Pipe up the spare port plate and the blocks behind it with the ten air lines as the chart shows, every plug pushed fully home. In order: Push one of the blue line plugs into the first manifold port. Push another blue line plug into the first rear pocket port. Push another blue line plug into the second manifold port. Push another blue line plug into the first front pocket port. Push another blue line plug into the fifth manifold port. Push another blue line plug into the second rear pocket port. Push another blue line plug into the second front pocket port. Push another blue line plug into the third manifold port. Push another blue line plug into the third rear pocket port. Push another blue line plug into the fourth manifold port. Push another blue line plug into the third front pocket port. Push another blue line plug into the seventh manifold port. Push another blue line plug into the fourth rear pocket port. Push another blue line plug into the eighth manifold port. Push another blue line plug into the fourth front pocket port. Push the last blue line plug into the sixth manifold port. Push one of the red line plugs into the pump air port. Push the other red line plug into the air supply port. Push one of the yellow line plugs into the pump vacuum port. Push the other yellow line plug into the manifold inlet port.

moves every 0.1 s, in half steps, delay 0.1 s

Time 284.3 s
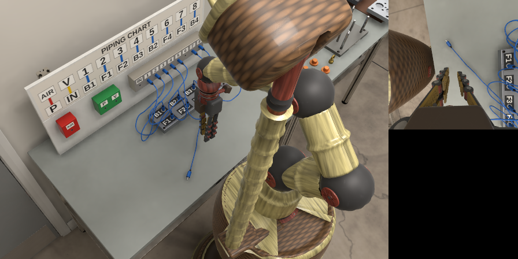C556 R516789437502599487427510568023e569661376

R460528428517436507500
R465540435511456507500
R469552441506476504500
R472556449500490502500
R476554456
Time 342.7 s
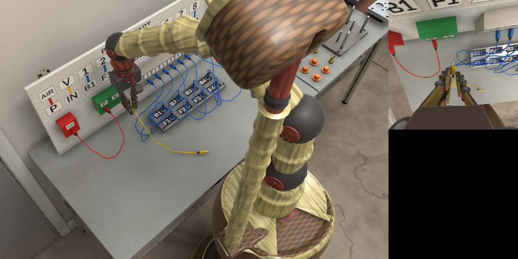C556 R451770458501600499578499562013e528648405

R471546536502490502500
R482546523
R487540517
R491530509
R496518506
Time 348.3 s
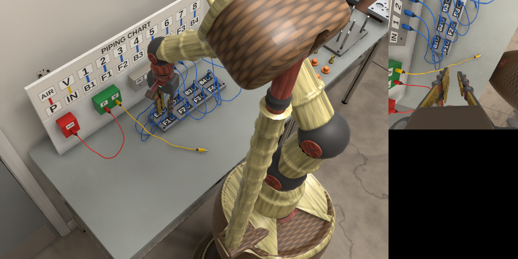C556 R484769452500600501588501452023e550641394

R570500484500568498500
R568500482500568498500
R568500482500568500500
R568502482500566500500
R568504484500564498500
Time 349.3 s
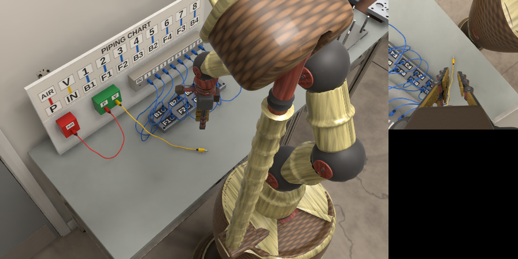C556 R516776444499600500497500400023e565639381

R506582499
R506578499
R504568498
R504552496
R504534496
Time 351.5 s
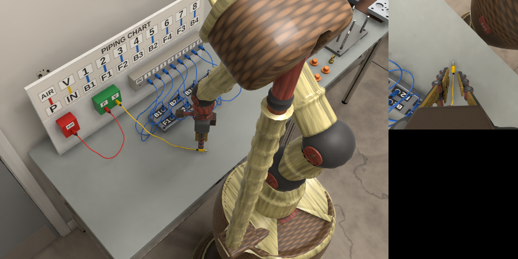C556 R514810444501600499492499400023e548652402

R492542499502504502500
R498532498
R500524498
R502518498
R502512500
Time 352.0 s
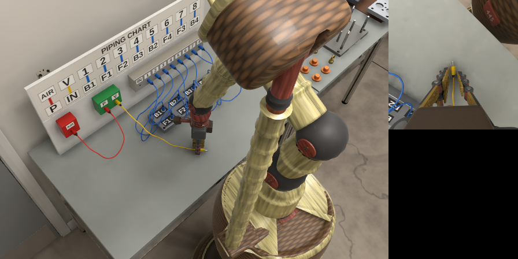C556 R513820444500600500490500401023e543657407

R502504500
R502504500500500500490
R502504500500500500490
R502504500500500500490
hold
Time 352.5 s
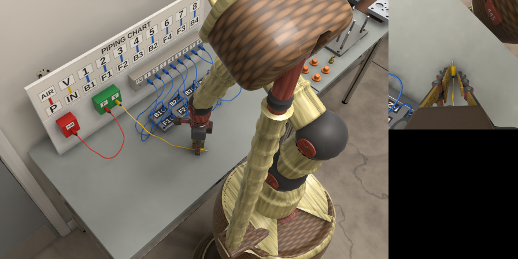C556 R513820444500600500490500401023e543658407

hold
R502504498500500500491
R502504498500500500493
R504504498500500500493
R504504498500500500493
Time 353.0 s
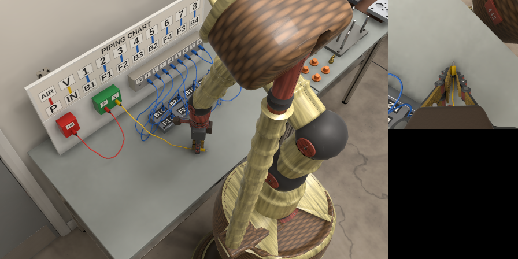C556 R513820444500600500490500401013e543658407

hold
hold
hold
R504496496
R506486495
R509462493
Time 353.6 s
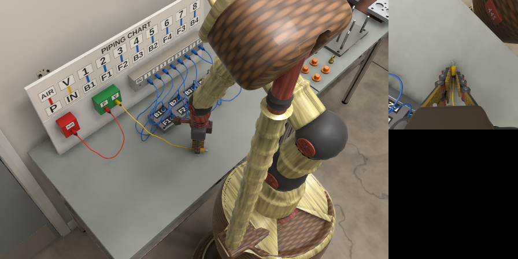C556 R513820444500600500490500401013e544657406

R511438491
R511412489
R511396489498500500500
R509384493
R506380495498496500500
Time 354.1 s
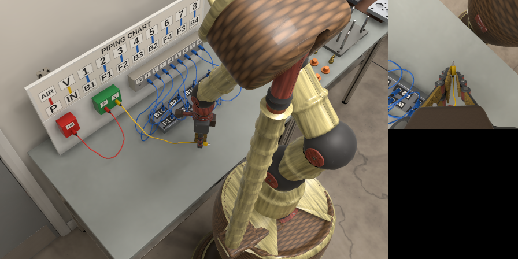C556 R515799441499600500490500401013e557645391

R500388500498486498500
R494402505498474498500
R483422517498458498500
R474440526498444500500
R465458531498434500500
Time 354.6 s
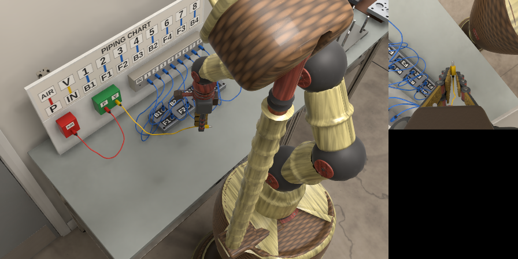C556 R512774443500600500514500401013e564638382

R461474535500430500500
R457484538502430500500
R454492542502428502500
R452496542500428502500
R452498542500428500500
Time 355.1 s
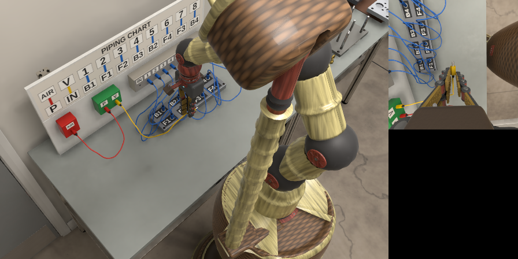C556 R501770454500600500571500430013e555639392

R452498544502428500500
R452498544502428502500
R452498542502428502500
R452498542502426502500
R452498544502426502500
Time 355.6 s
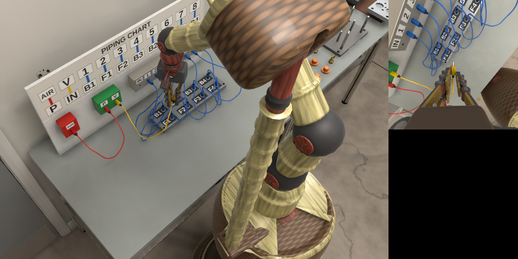C556 R488770465500600500598500483013e547642401

R452498544502428502500
R452498542502428500500
R454500542502430500500
R457506538502440502500
R463516535502452502500
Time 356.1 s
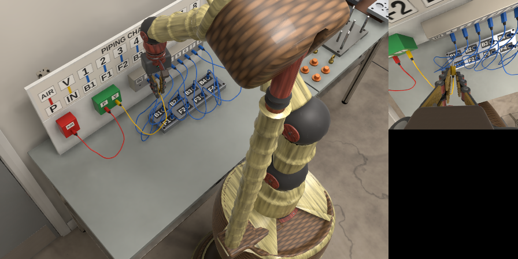C556 R474771478500600500585500553013e535648413

R472528528502468502500
R478538522500482500500
R484542519500492500500
R489540515502498502500
R493528509
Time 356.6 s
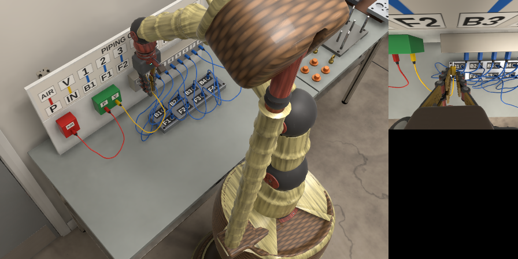C556 R467779485500600500572500570013e528654420

R498516504
hold
hold
Re498524502
Re498524502
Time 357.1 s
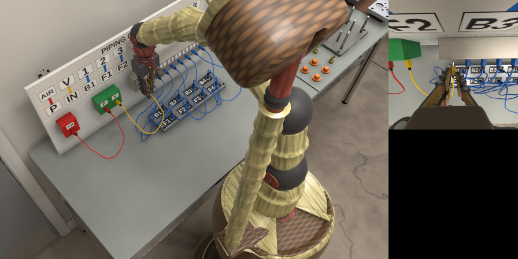C556 R465784486499600501572500569013e526656421

hold
hold
R500496504
R495496508500498500500
R491496509
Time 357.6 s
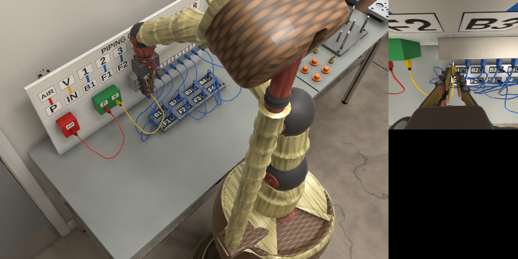C556 R465784487499600501572500569013e526658422

R489494511500498500500
R491494511
R491494511
R489494513502500502500
R489494515
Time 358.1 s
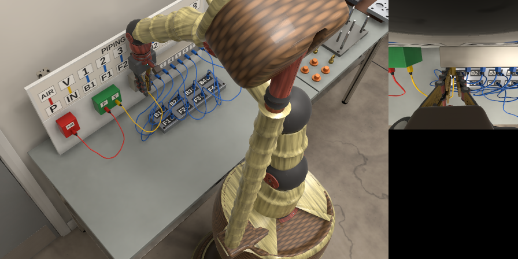C556 R463784489500600500571500570013e524660424

R489494515504500504500
R487492515
R491492513
R493492509
R498494504
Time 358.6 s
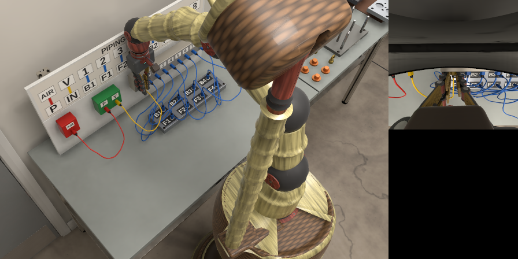C556 R461784491500600500571500570013e523661425

R502496500502500502500
R504496498
hold
hold
R502496500500500500510
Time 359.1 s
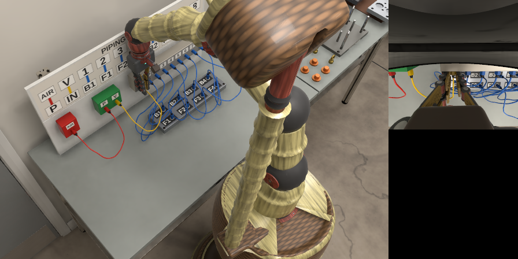C556 R461784491500600500571500570013e524660424

hold
hold
hold
hold
R504496498
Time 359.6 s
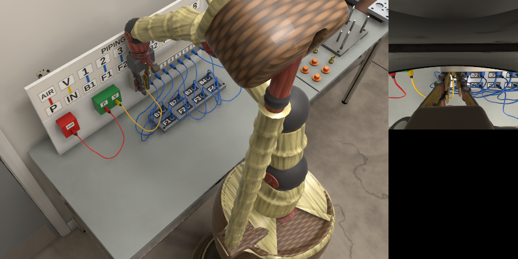C556 R461784491500600500571500570022e523660424

R506490497
R506482495
R513466489
R522448478
R539434461
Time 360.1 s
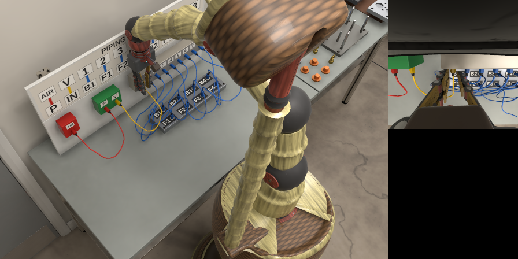C556 R462781490500600500571500570023e525658423

R555432444
R568438429500502500540
R579450418500502500540
R586462413498502498540
R588470409496502498540
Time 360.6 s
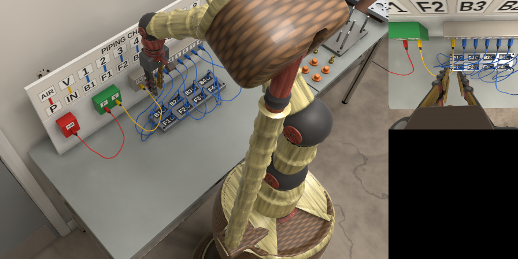C556 R479765472498600502572500570023e545643402

R588474409496502498540
R590474407498502498540
R588474411498502498540
R579476420496502498540
R563482437496502498540
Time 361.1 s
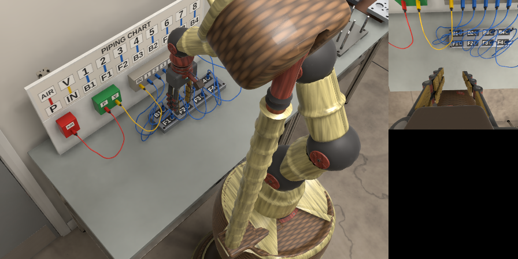C556 R501758448499600502573500568061e566637379

R544488458496502498540
R524492476498502498540
R511496491498500498540
R504498498498500498540
hold
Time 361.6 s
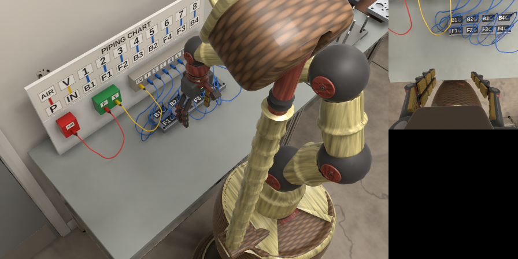C556 R508756440500600500573500568105e572636374

hold
hold
hold
R506496497
hold
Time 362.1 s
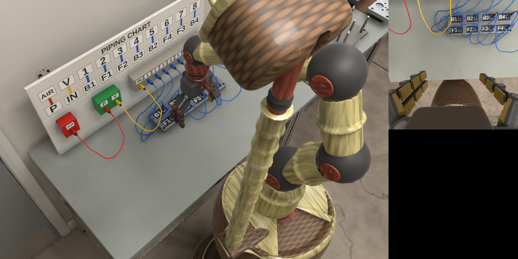C556 R508756440500600500574500568132e572636373

hold
hold
hold
hold
hold
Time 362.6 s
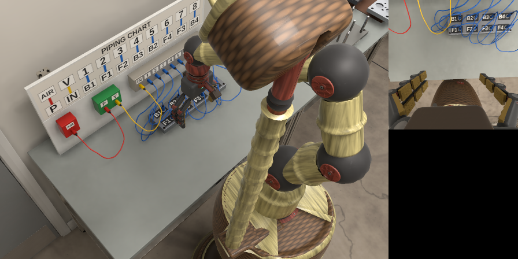C556 R508756439500600500574500568132e572636373

hold
hold
hold
hold
hold
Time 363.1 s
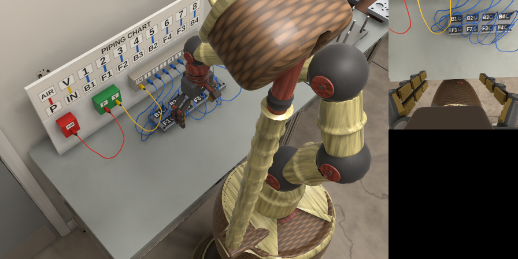C556 R508756439500600500574500568132e572636373

done
